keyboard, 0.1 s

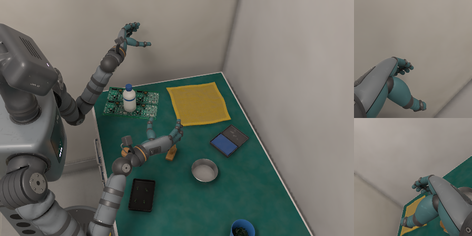R 16 885 712, 13 7 99, 99 -7 -12, 79, tips 15 0 124, 21 94 125, 4 94 125, -12 95 122, -28 95 107. L -87 827 1119, 81 21 55, 50 24 -83, 88, tips 15 5 124, 21 -98 125, 4 -98 125, -12 -99 122, -28 -99 105. Camera 1143, 5 77 64, 100 -7 0

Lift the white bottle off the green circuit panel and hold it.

R> a7 f11 w16 k2 q3 L> a13 f19 e3 l1
